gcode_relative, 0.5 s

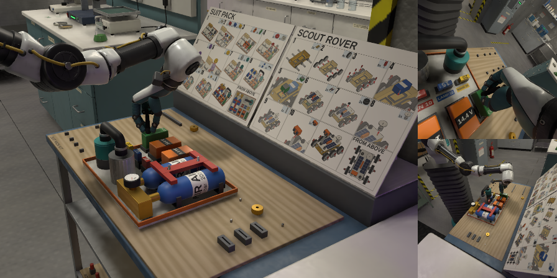R 515 -349 65, 0 0 -100, -7 100 0, 10, tips 15 33 124, 23 59 125, 6 57 125, -10 40 66, -22 39 59. Base. Camera -397 -997 535, 81 41 -42, 45 -89 0

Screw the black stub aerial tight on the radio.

G91 G1 X-0.1 Y-0.6 Z-0.1 A0.2 B0.0 C-33.6 S0.0
M100 (thumb) 2.9 21.1 -8.0
M100 (index) -1.6 -8.9 -3.7
M100 (middle) -0.9 -8.7 -5.4
M100 (ring) 0.0 0.0 -2.4
M100 (little) 0.6 -0.1 -1.8
